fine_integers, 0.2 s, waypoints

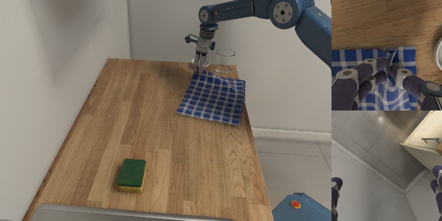R 694 -256 227, -2 7 -100, 5 100 7, 126, tips 0 -75 146, 12 74 147, -12 74 147. L 711 226 58, 7 6 -100, 45 -89 -2, 0, tips 0 12 146, 12 -5 147, -12 -6 147. Camera -14 1048 646, 60 -53 -60, -65 -76 2
69360,-25585,22738,-697,-31138,-1111,12610,0,-7495,14556,1152,7376,14669,-1152,7377,14668,71060,22618,5819,-30121,-7177,-1340,12,0,1153,14610,1151,-504,14705,-1152,-634,14712

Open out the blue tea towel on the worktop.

69374,-25576,22758,-699,-31143,-1107,12610,0,-7487,14559,1151,7360,14675,-1151,7360,14675,71022,22611,5825,-30121,-7172,-1347,35,0,-71,14106,1151,427,14309,-1152,282,14302
